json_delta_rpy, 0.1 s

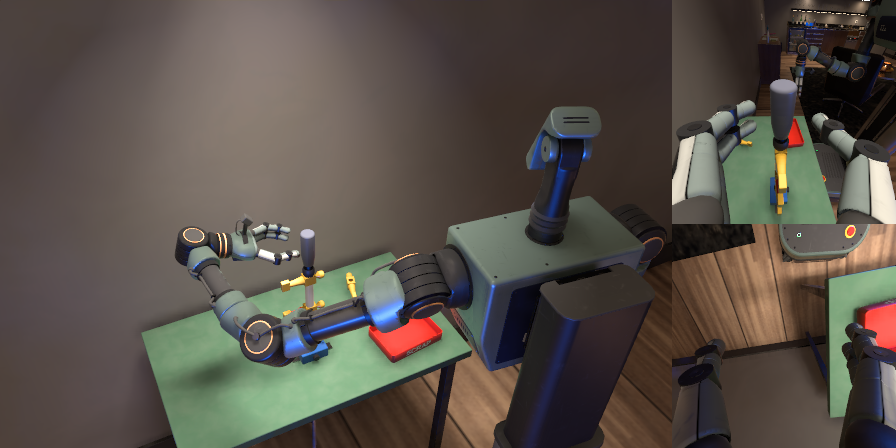R 401 -201 154, 0 0 -100, 0 100 0, 126, tips 0 -75 146, 12 74 147, -12 74 147. L 470 388 426, 4 -97 -26, -100 -4 0, 61, tips 0 40 146, 12 -39 147, -12 -39 147. Base. Camera -681 652 1422, 74 -25 -62, -32 -95 0

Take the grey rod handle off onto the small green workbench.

{"left": {"position": {"x": 0.6, "y": -5.5, "z": -1.7}, "grip": 0.42, "thumb": {"thumb_x": 0.0, "thumb_y": -2.7, "thumb_z": 0.0}, "index": {"index_x": 0.0, "index_y": 2.7, "index_z": 0.0}, "middle": {"middle_x": 0.0, "middle_y": 2.7, "middle_z": 0.0}}}
